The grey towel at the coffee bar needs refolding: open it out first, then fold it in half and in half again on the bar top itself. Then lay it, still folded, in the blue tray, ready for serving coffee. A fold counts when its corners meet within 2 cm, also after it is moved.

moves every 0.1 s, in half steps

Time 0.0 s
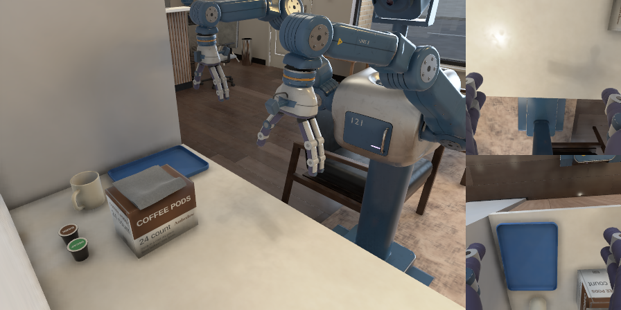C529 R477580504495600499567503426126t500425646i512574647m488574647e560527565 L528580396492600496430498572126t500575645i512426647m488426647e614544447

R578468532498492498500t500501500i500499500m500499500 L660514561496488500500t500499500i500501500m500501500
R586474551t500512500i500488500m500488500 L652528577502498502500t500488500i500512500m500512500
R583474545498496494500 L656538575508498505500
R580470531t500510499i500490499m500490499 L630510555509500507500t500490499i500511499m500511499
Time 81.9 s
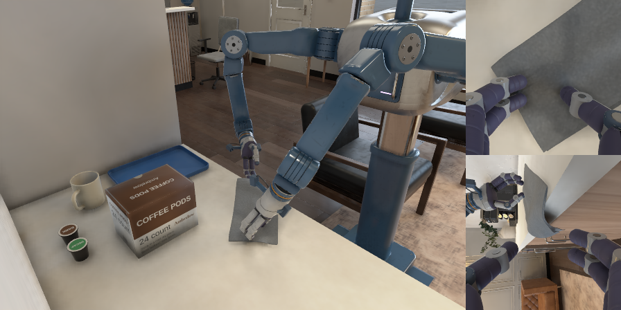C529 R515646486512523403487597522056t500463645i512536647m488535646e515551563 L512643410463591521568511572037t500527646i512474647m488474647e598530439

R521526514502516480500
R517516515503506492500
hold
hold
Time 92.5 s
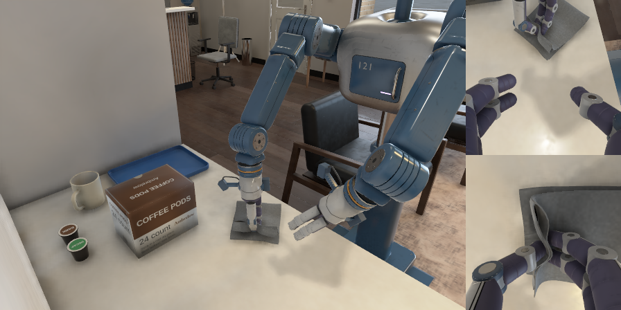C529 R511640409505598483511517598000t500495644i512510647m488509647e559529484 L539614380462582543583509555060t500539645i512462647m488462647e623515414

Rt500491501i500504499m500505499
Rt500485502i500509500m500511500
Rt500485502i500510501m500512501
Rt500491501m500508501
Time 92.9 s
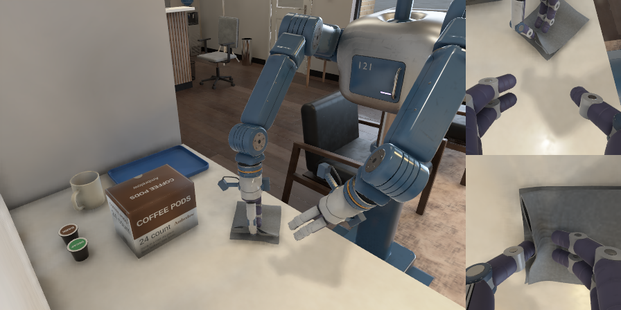C529 R511640409505598483511517598020t500481646i512518647m488518647e559529484 L539614380462582543583509555060t500539645i512462647m488462647e623515414

Rm500503500
hold
hold
hold
R562524631515508491500
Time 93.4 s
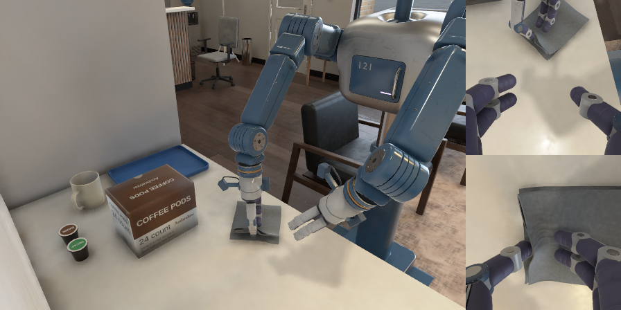C529 R511640409505598482511517598024t500479646i512520647m488520647e559529484 L539614380462582543583509555060t500539645i512462647m488462647e623515414

R563522615509510491500
R566520604503512490500
R568516600501512488500t500495500i500506500m500505500
R570500608505510484500t500490500i500510500m500510500
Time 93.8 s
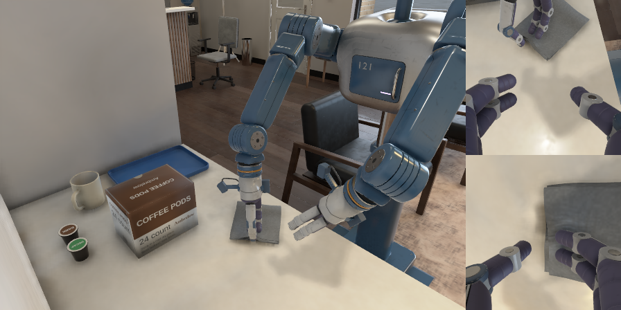C529 R510638402505595470512529595029t500476646i512523647m488522647e559529484 L539614380462582543583509555060t500539645i512462647m488462647e623515414

R571480620510510481500
R577460643514508475500
R581446661516504471500
R588448674516502471500
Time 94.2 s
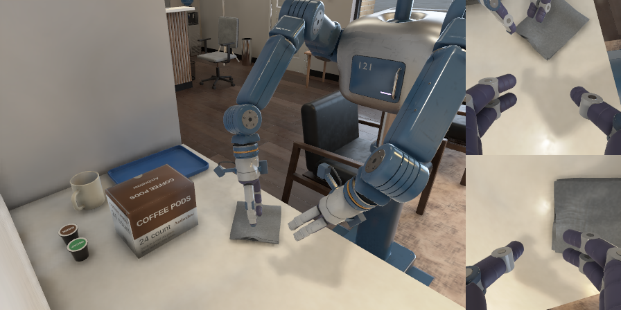C529 R510624404511593466511533594043t500469646i512529647m488530647e560520487 L539614380462582543583509555060t500539645i512462647m488462647e623515414

R592458676516502473500
R593474666518504475500
R594488650518504475500
R594506634
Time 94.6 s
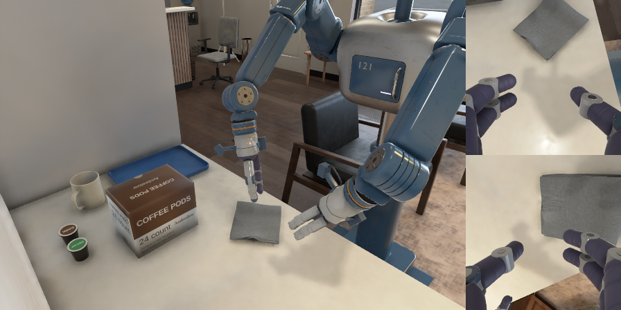C529 R511615413514593465512533593043t500469646i512530647m488530647e562509493 L539614380462582543583509555060t500539645i512462647m488462647e623515414

hold
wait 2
R591520618
hold
hold
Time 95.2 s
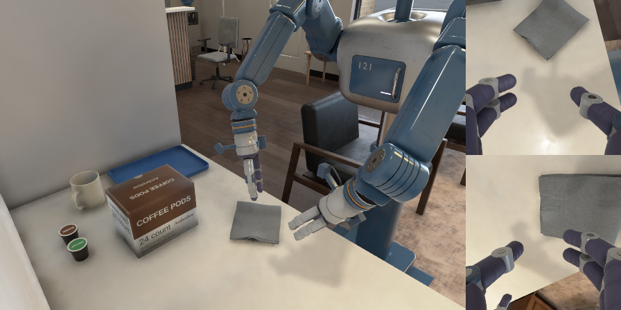C529 R511615413514593465512533594043t500469646i512530647m488530647e562508494 L539614380462582543583509555060t500539645i512462647m488462647e623515414

R589520618
hold
hold
hold
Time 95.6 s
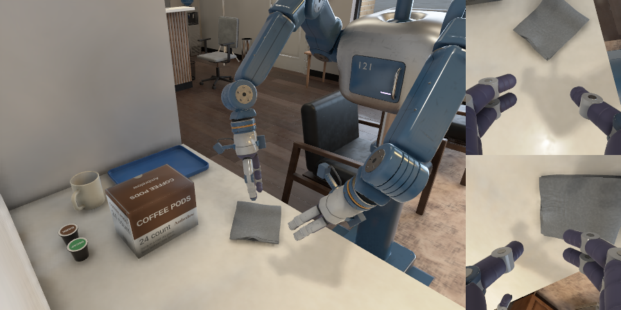C529 R511615413514593465512533593043t500469646i512530647m488530647e562508494 L539614380462582543583509555060t500539645i512462647m488462647e623515414

R596520630518502479500t500494500i500506500m500506500 L600528628522496478500t500495500i500505500m500505500
R599520646516500479500 L591538642520494478500
R601520669512500479500 L579552661518492475500t500495500i500505500m500505500
R602522683508500479500 L570562674516492475500t500495500i500505500m500505500
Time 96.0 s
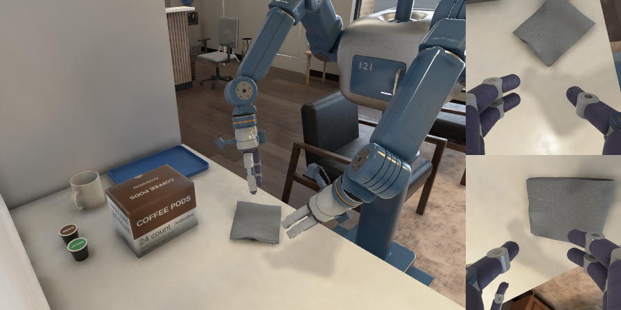C529 R511615423513593464512534593054t500464646i512535647m488535647e562504497 L534619387461583540581510558050t500534645i512467647m488467647e619515418

R605522691506498478500 L568572680514492475500t500495500i500505500m500505500
R607524689506496480500 L568574680514494475500t500499500i500501500m500501500
R609526685508494481500 L564572676518492479500t500493499i500506499m500505499
R610526677507492483500 L563568664518490481500t500499500i500501500m500501500
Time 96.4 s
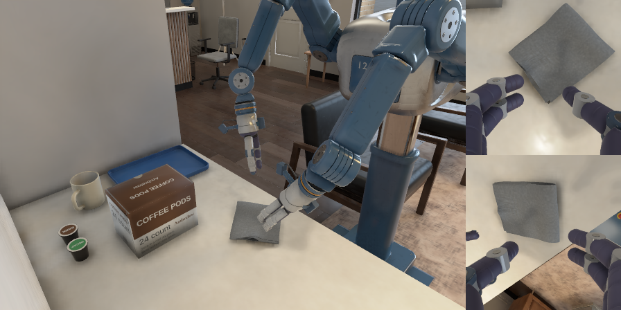C529 R513615445513592462514536592055t500463646i512535647m488535647e558494510 L522628403459585533575511566040t500529645i512472646m488471646e608518430

R610526659507490483500 L570562648517490483500t500494499i500505499m500505499
R609528637505490482500 L578552633517492485500t500501500i500499500m500500501
R612536609503486486500 L591548614i500499500
R618544584499482490500 L600550598519498487500t500502501
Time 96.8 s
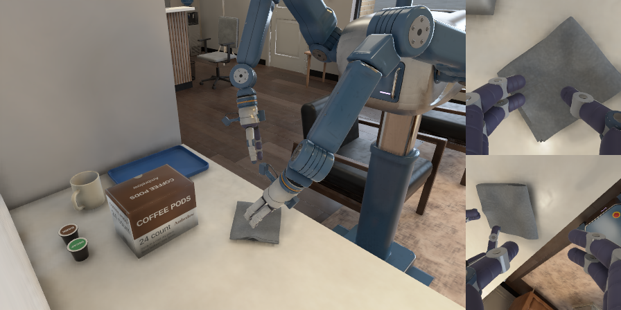C529 R514616457512590459514540591055t500463646i512535647m488535647e551491524 L515635412458586529571511569039t500528645i512472646m488472647e601522439

R622550560493484491500 L605554589
R620554550486486495500 L609554587
R615556547482486501500 L615550588
R606552549475486506500 L621542588521500492500
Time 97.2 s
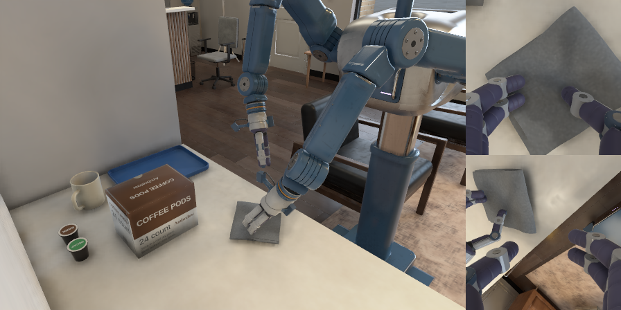C529 R521621457512586450512549586055t500463646i512535647m488535647e548493524 L514642414459587528571511570040t500529646i512472646m488471647e599527439

R608548555469488512500 L629532589523500494500
R616546558465488515500 L637526589522502496500m500501499
R626544554459482517500 L641524588522502498500t500502500
R627540546453480514500 L642526586520502500500m500503499
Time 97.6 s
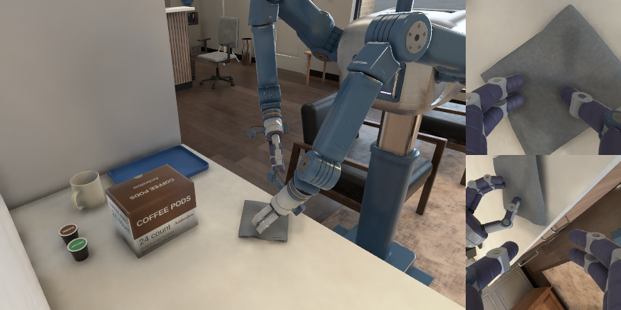C529 R533626458507569428509572569055t500463646i512535647m488535647e540501522 L521642415457585529571512569039t500527645i512472646m488470646e600525439

R607544539453488512500 L640526586518500499500t500503500
R592554533453490514500 L642526586516500499500t500503501m500503500
R576562524457490515500 L640526586514500497500t500504501
R559566519459490511500 L636528585514500497500t500504501m500504500
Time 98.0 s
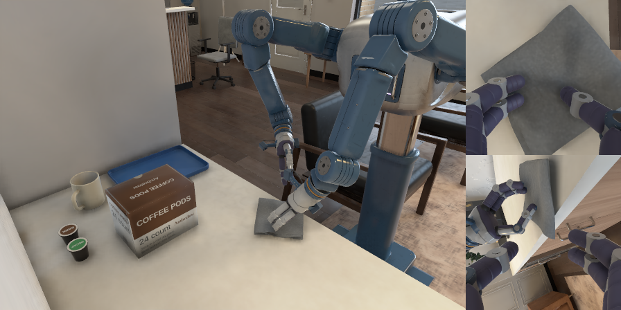C529 R541634457502541409503591542055t500463646i512535647m488535647e529527513 L532642418458585530573512567039t500528645i512472646m488471646e602520439

R547564514463492509500 L632530583512500497500t500505501
R537558513469494510500 L624530580
R531544513479496510500 L608530577510498499500m500504500
L593530572
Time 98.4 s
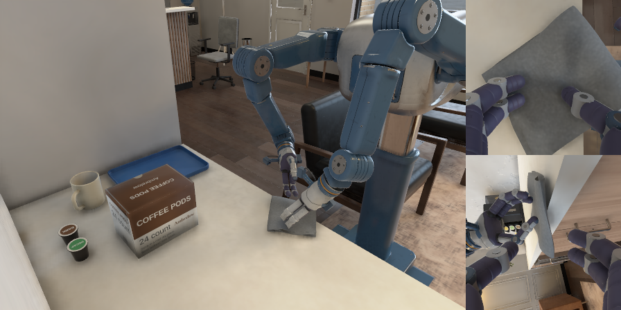C529 R544642456501522402500598522055t500463646i512535647m488535647e528552507 L540642420459586530574512566040t500529645i512472646m488472646e604516440

R521512514500496506500 Lt500504501
hold
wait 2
Lt500504501
R519512514 Lt500504502
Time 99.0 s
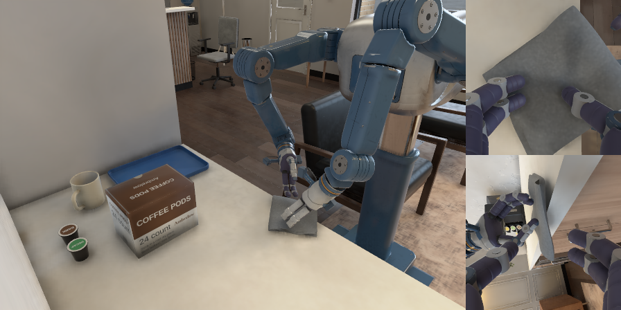C529 R543642456501522402500598522055t500463646i512535647m488535647e528553507 L540642420459586531574512566040t500529645i512472646m488473646e604516440

hold
Lm500502500
hold
hold
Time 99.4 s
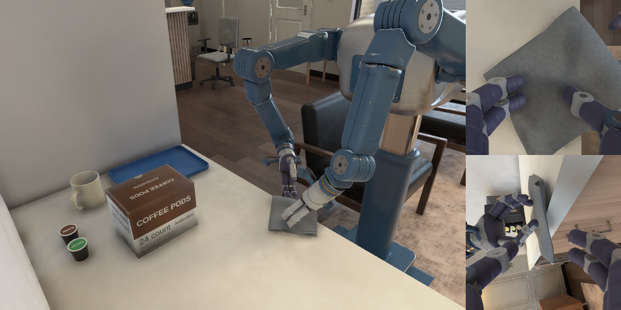C529 R543642456501522402500598522055t500463646i512535647m488535647e528553507 L540642420459586531574512566040t500529646i512472646m488473647e604516440

R522512504502496504500t500503500i500498500m500498500 Lm500501500
R525516494502496502500t500506499i500496499m500496499
R527518484t500503500i500498500m500498500 Lt500503500
R528518478502496500500t500499500i500501500m500501500
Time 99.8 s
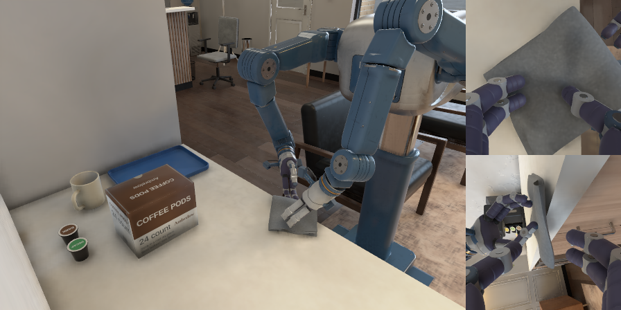C529 R543644451501522402500598522049t500467645i512533647m488533646e532553502 L540642420459586531574512566040t500529646i512472646m488473647e604516440

R528518476502496498500i500501500m500501500
R528518476502498496500
R530516482 Lm500501500
R531512492502498494500 Lm500500501
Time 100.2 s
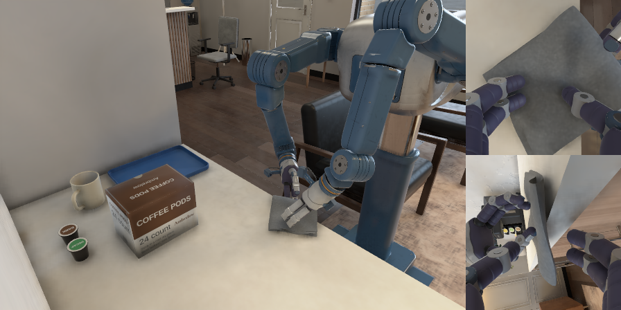C529 R544646442501522402500598522051t500465645i512534647m488534646e539553494 L540642420459586531574512566040t500529645i512472646m488473647e604516440

R528508504 Lm500500501
Lm500500501
Lm500500499
hold
R530508523
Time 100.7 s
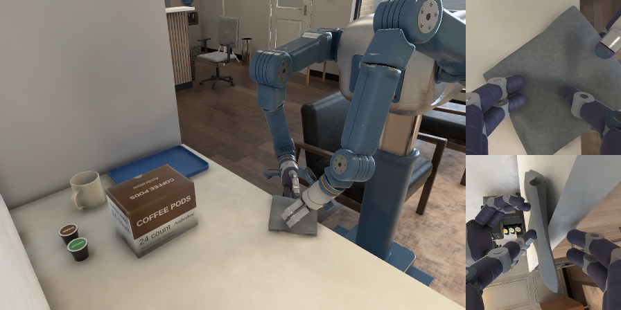C529 R543646441501522402500598522051t500465645i512534647m488534646e540553493 L540642420459586531574512566040t500529645i512472646m488472646e604516440

hold
R532508523 Lm500500501
R532510525
Lm500500501
Lt500502501
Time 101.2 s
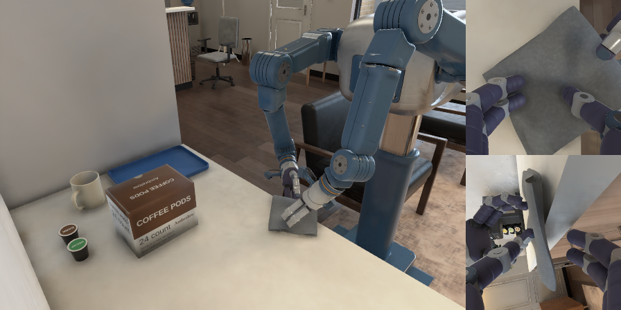C529 R544646441501522402500598522051t500465645i512534647m488534646e540553493 L540642420459586531574512566040t500529645i512472646m488472647e604516440

hold
hold
Rt500505500i500495500m500495500
R528506520 Lm500499500
Rt500505500i500495500
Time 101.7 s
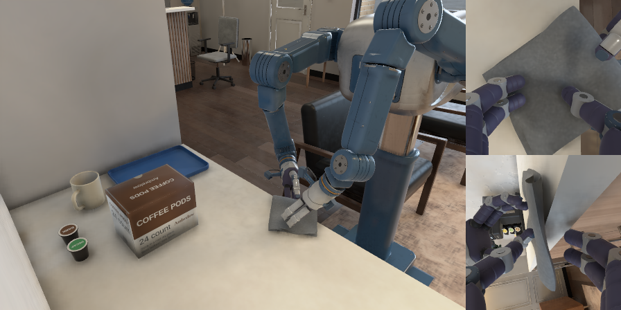C529 R544646441501522402500598522044t500469646i512530647m488530646e540553493 L540642420459586531574512566040t500529646i512472646m488472647e604516440

Rt500505500i500495500m500495500
Rt500505500i500495500m500495500
Rt500505500i500495500m500495500
Rt500505500i500495500m500495500 L575532566
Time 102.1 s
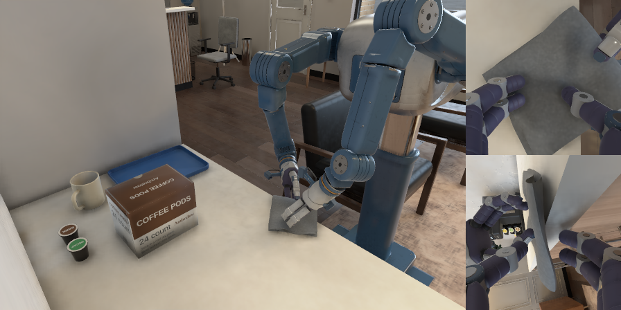C529 R544646441501522402500598522033t500475646i512524647m488525646e540553493 L540642420459586531574512566040t500529646i512472646m488472646e604516440

Rt500505500i500495500m500495500
Rt500505500i500495500m500495500
R528506522t500505500i500495500m500496500
Rt500505500i500495500m500496500
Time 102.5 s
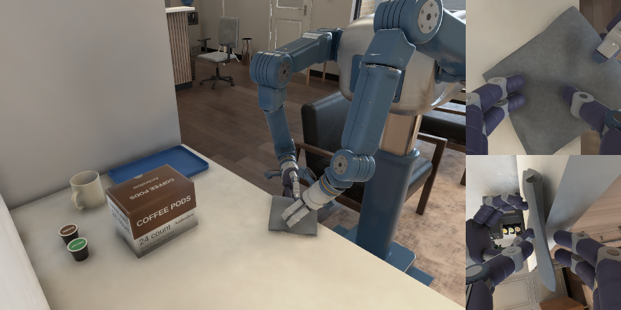C529 R544646441501522402500598522021t500481645i512519647m488519646e540553493 L540642420459586531574512566040t500529646i512472646m488472646e604516440

Rt500505500i500495500m500496500 Lt500503500
Rt500505500i500495500m500496500
Rt500505500i500495500m500495500
Rt500505500i500495500m500495500
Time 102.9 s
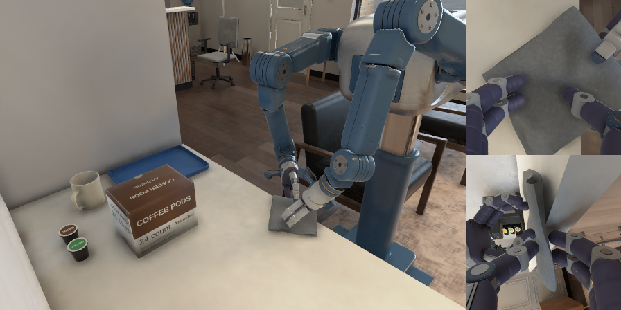C529 R543646441501522402500598522009t500487645i512513647m488514646e540553493 L540642420459586531574512566040t500529645i512472646m488472646e604516440

Rt500505500i500495500m500495500 Lt500503501
Rt500505500i500495500m500495500
Rt500505500i500495500m500495500
Rt500506500i500494500m500495500
Rt500505499i500493499m500494500
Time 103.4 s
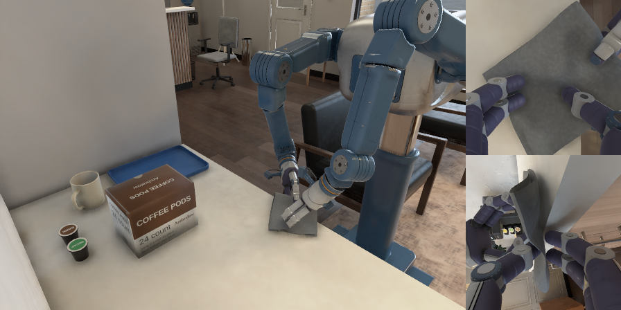C529 R543646441501522402500598522002t500490647i512510648m488510647e540553493 L540642420459586531574512566040t500529645i512472646m488472646e604516440

Rt500502498i500492498m500494499
Ri500496498m500492499 Lm500500501
Rt500503498m500492499
Rt500508497i500494497m500495498
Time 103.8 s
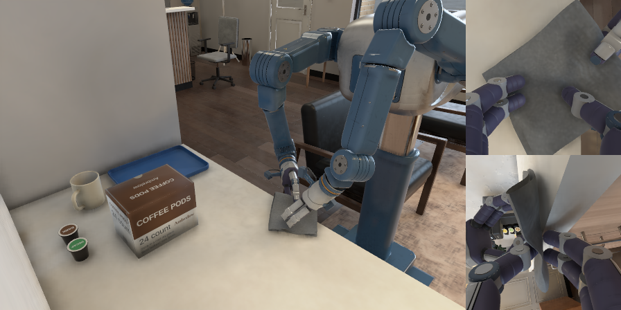C529 R543646441501522402500598522002t500488647i512508648m488506648e540553493 L540642420459586531574512566040t500529645i512472646m488472647e604516440

Rt500517492i500487494m500490494 Lm500499501
Rt500525487i500481491m500484490
Rt500527485i500479490m500481490 Lt500502501
Rm500482490
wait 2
Lt500503501m500499500
hold
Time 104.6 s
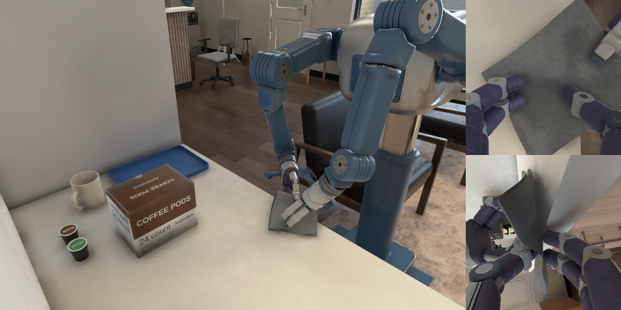C529 R544646441501522402500598522000t500489646i512507648m488505647e540553493 L540642420459586531574512566040t500529645i512472646m488472647e604516440

hold
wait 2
R528500522504498494500 L581516561512496499500
R530494523509498493500 L588498555
R532484521513498491500 L592478548512498499500
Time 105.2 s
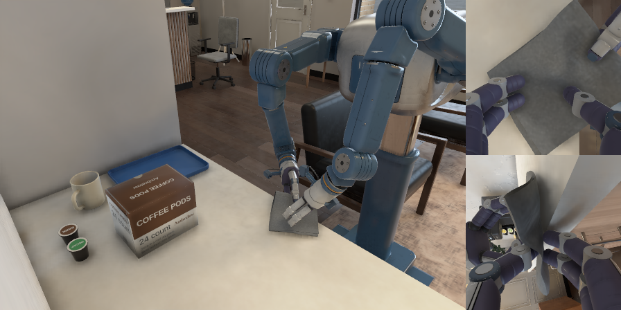C529 R543645441501524403501597524000t500489646i512508648m488505646e541551493 L541640419459586531574512566043t500531646i512472646m488471647e605514440

R536476521517498487500i500478489 L601470546512500497500t500499500m500501500
R541462519527494484500t500524487i500480490m500484492 L611462539512502497500t500498499
R545452520536492479500t500519491i500484493m500488495 L620460532514506495500
R548446524544488475500t500515493i500487494m500491496 L632458529515508491500
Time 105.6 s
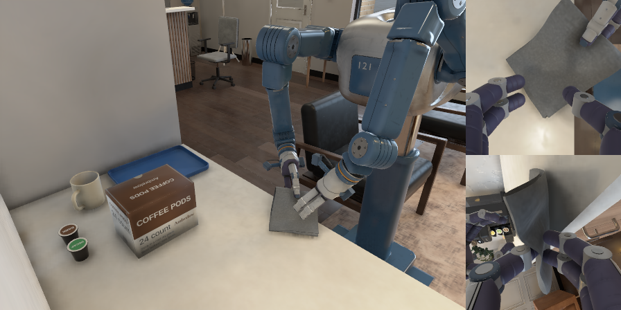C529 R543638439505540408505592540000t500489646i512508648m488505647e547532490 L547627411459586531574512566041t500530646i512472646m488472647e615504435

R553452534552486474500t500514494i500488495m500492496 L646458528515510485500t500505500i500494500m500494500
R543452544558488475500t500516493i500487494m500490495 L652454534516504479500t500510500i500490500m500490500
R532454549556492476500 L657452539516502475500
R528458554556494476500t500517492i500485493m500488494 L661454543512506471500t500505500
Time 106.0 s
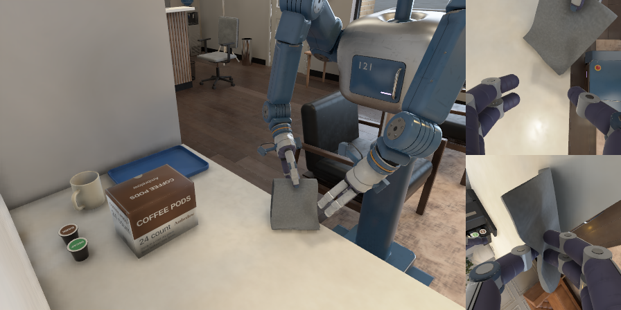C529 R540624435517564425511575566001t500490646i512508648m488506647e563506495 L559613398461587529573510567056t500537645i512464646m488464647e634494426

R524458556554496476500t500514494i500487495m500490496 L661452543511504469500
R522450556554496476500t500516493i500486494m500489495 L659448545511502467500
R525454566554498476500t500515493i500486494m500490495 L653446546509504467500
R522468596552502478500t500513494i500487494 L636452553508506471500
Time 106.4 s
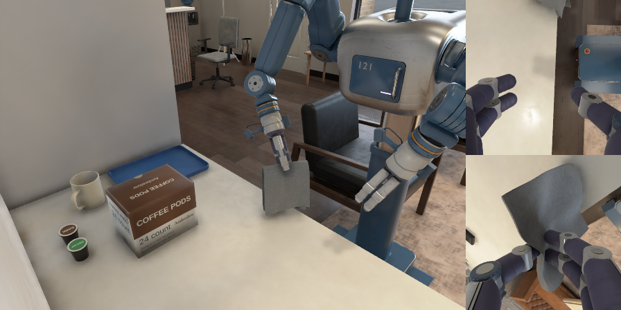C529 R532610434527582450515547587000t500490646i512509648m488507647e570493503 L576601388471592527575504566060t500539646i512462646m488462647e655489421

R516482628548508480500t500514494i500486494m500489495 L615462563510506475500
R515498642536516479500t500516492i500484493m500487494 L592476580
R518510646528518480500t500519491i500482492m500485493 L577486590
R526516647524516482500t500521489i500481490m500484492
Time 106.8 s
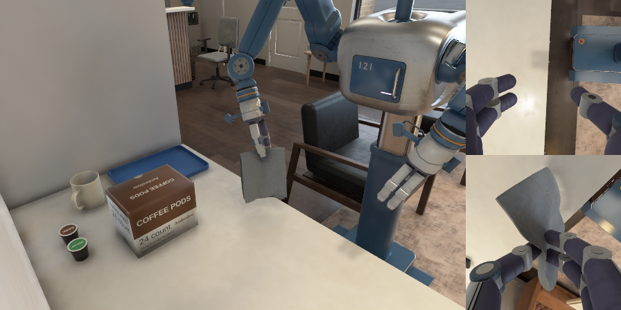C529 R517604444524589462526532591000t500491646i512509649m488507647e559490516 L582597384477594526575500567060t500539646i512462646m488462647e662488420

R533516643524516482500t500523488i500479489m500482491
R535516635523518484500t500524486i500477488m500480490
R535514633523518484500
R538510629521516484500
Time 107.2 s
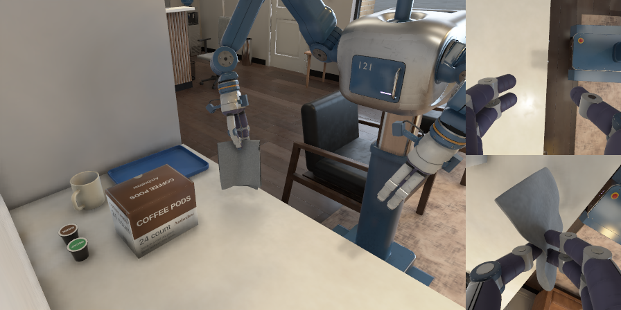C529 R502604456518592464538528588000t500491646i512509648m488507647e548490532 L582597384477594526575500567060t500539646i512462646m488462647e662488420

R536506627521516486500
R538502623521514486500
R540498620519512486500
R540494620521510486500
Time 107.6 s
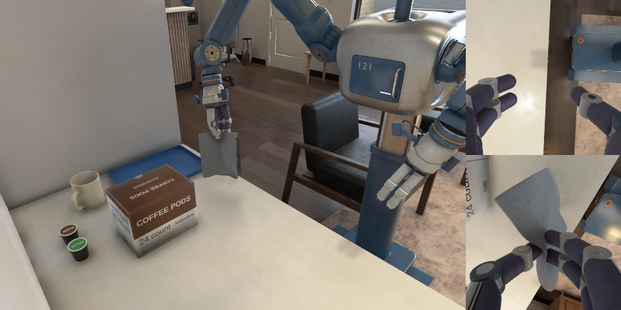C529 R487603469512594467549524584000t500491646i512509648m488507647e540494547 L582597384477594526575500567060t500539646i512462646m488462647e662488420

R539490619523506488500
R537486617523504490500
R539482614523502492500
R537478607523500494500
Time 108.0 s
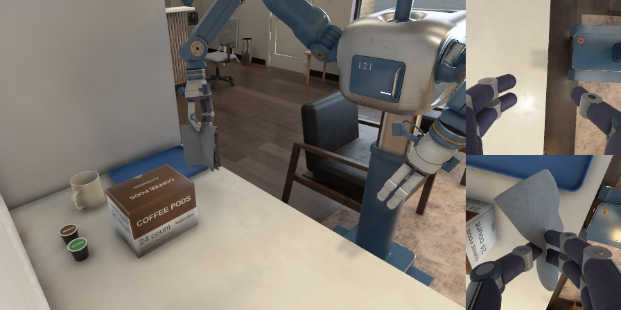C529 R471602483506596471559520578000t500491646i512509648m488507647e535499557 L582597384477594526575500567060t500539646i512462646m488462647e662488420

R538476595520498496500
R544478574516494497500
R550482552512492499500
R554488526508490503500t500522488i500479489m500482491
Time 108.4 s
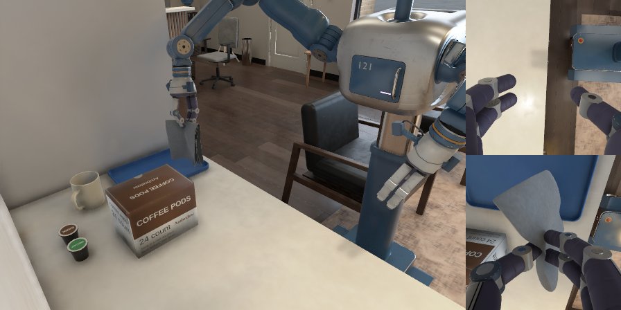C529 R457603490500596474567520572000t500491646i512509648m488507647e531504559 L582597384477594526575500567060t500539646i512462646m488462647e662488420

R555490508505488506500t500517492i500483492m500486494
R560494497502488506500t500513494i500486494m500489495
R565498491500490504500t500516493i500484493m500487494
R569502488498492502500t500518491i500482492m500485493 L569494594
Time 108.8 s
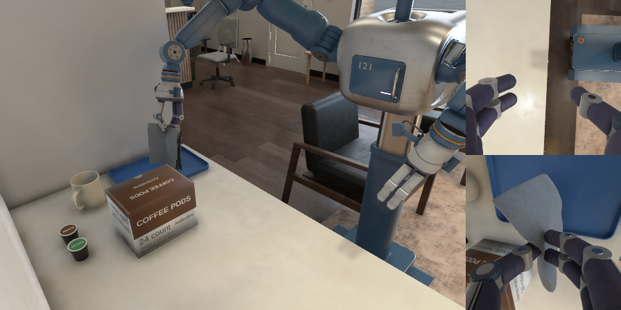C529 R444604485486594470567531567000t500491646i512509648m488507647e528508552 L582597384477594526575500567060t500539646i512462646m488462647e662488420

R574504484496494502500t500520490i500481491m500484492
R576508480494496500500t500523488i500479490m500482491
R580508478492500497500t500525486i500477488m500480490
R588510481492500495500
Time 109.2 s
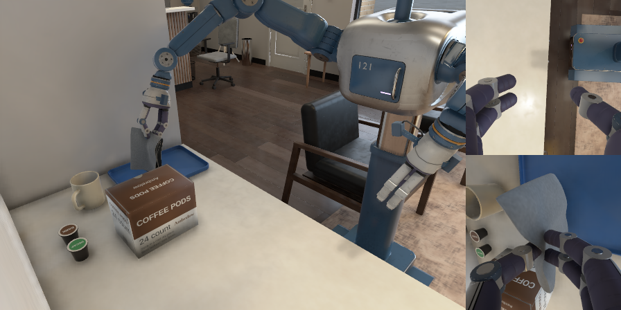C529 R431606478473590466565543563000t500491646i512509648m488507647e525513544 L582597384477594526575500567060t500539646i512462646m488462647e662488420

R599510486495498492500
R619508498
R636506505t500519490i500482491m500485492
R644504510496496480500t500513494i500486494m500490495
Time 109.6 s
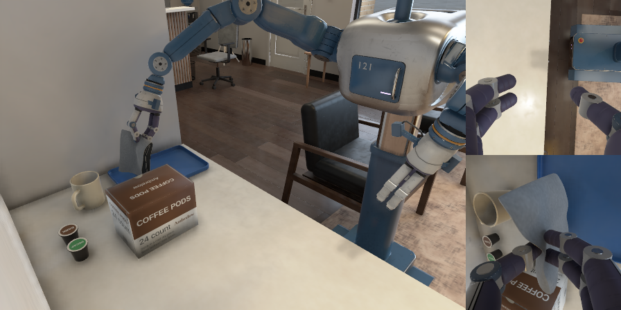C529 R425607475468588465563547562000t500491646i512509648m488507647e524517540 L582597384477594526575500567060t500539646i512462646m488462647e662488420

Ri500487494
Rt500513494
hold
hold
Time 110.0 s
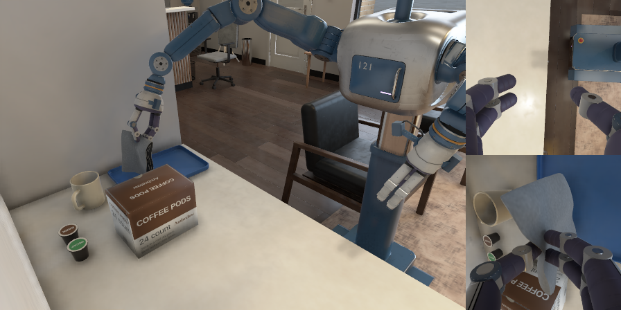C529 R425607475468588465563548562000t500491646i512509648m488507647e524517540 L582597384477594526575500567060t500539646i512462646m488462647e662488420

L569494592
L569494592
hold
hold
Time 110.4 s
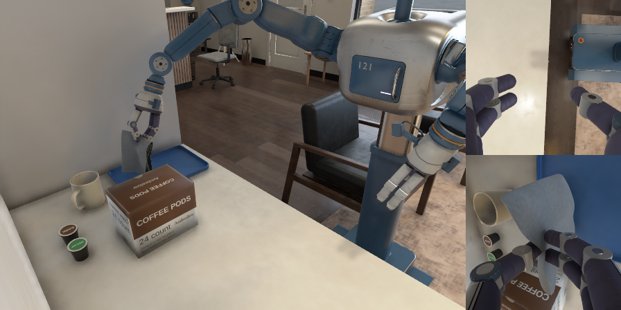C529 R425607475468588465563547562000t500491646i512509648m488507647e524517540 L582597384477594526575500567060t500539646i512462646m488462647e662488420

hold
hold
hold
hold
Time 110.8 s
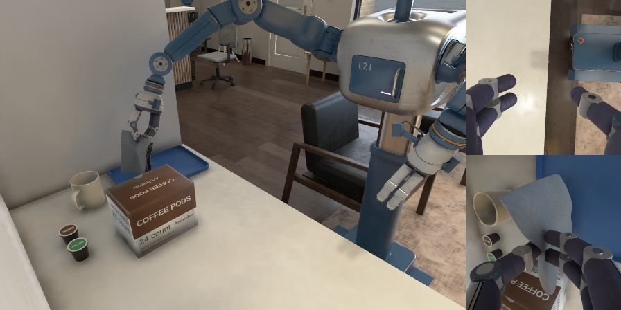C529 R425607475468588465563547562000t500491646i512509648m488507647e524517540 L582597384477594526575500567060t500539646i512462646m488462647e662488420

hold
hold
hold
hold
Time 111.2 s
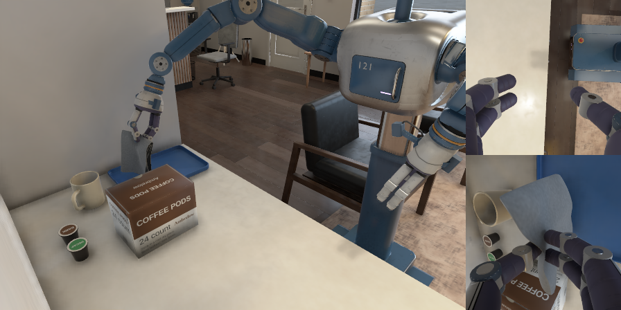C529 R425607475468588465563547562000t500491646i512509648m488507647e524517540 L582597384477594526575500567060t500539646i512462646m488462647e662488420

hold
hold
hold
hold
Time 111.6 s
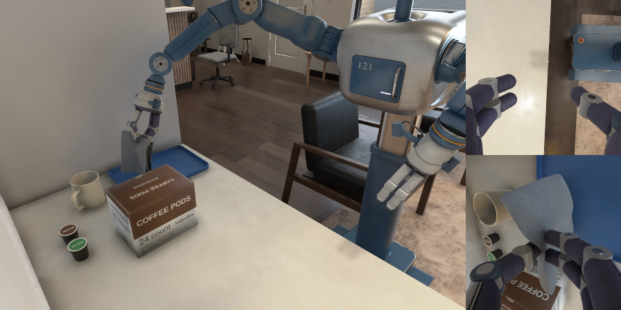C529 R425607475468588465563547562000t500491646i512509648m488507647e524517540 L582597384477594526575500567060t500539646i512462646m488462647e662488420

hold
hold
R646518512500496478500
R651534516500496474500
R657552525502494470500
